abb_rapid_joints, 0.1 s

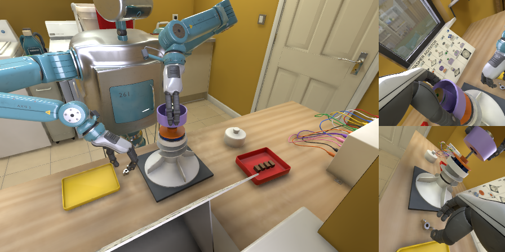R joints 115 62 -117 132 63 -42 35, 442 -166 855, 0 0 -100, 68 73 0, 32, tips 15 23 124, 24 70 125, 7 70 126. L joints 140 19 -107 106 90 -59 65, 500 -13 1040, -1 0 -100, -89 45 1, 85, tips 16 4 124, 21 -96 125, 4 -96 125. Torso joints 207. Base. Camera 932 -271 1328, -66 51 -56, 58 81 4
T_ROB_R: MoveAbsJ [115.3,61.7,-116.6,132.4,62.7,-41.9,34.7], vmax, fine, tool0;
T_ROB_R: g_MoveTo 31.9;
T_ROB_R: Set_thumb [15.4,23.1,124.2];
T_ROB_R: Set_index [23.9,69.6,125.0];
T_ROB_R: Set_middle [6.6,70.3,125.5];
T_ROB_L: MoveAbsJ [140.0,19.1,-106.6,106.4,90.1,-58.8,64.7], vmax, fine, tool0;
T_ROB_L: g_MoveTo 84.7;
T_ROB_L: Set_thumb [15.6,4.0,124.3];
T_ROB_L: Set_index [21.0,-95.7,125.3];
T_ROB_L: Set_middle [4.3,-95.6,125.4];
Set_torso [206.5];
Set_base [0.0,0.0,0.0];

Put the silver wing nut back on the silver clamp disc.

T_ROB_R: g_MoveTo 31.7;
T_ROB_R: Set_thumb [15.5,22.9,124.2];
T_ROB_R: Set_index [23.9,69.8,125.0];
T_ROB_R: Set_middle [6.6,69.8,125.1];
T_ROB_L: MoveAbsJ [139.9,19.1,-106.7,106.6,89.8,-58.7,65.0], vmax, fine, tool0;
T_ROB_L: g_MoveTo 69.6;
T_ROB_L: Set_thumb [15.9,-8.2,126.0];
T_ROB_L: Set_index [20.3,-86.9,126.2];
T_ROB_L: Set_middle [5.1,-90.8,125.4];
Set_base [0.1,0.0,0.0];
